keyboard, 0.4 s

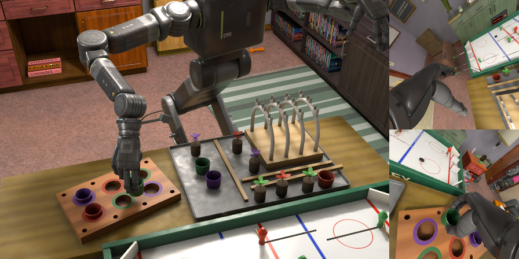R -191 881 985, 0 100 0, -9 0 -100, 43, tips 15 17 124, 24 74 125, 6 75 125, -10 43 56, -22 42 51. L 473 552 1205, 0 100 1, -50 0 87, 96, tips 15 12 123, 21 -106 124, 4 -106 125, -13 -107 122, -28 -104 102. Base. Camera 979, -1 58 82, 100 2 0

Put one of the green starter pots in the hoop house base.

R> a32 f17 s3 e1 x15
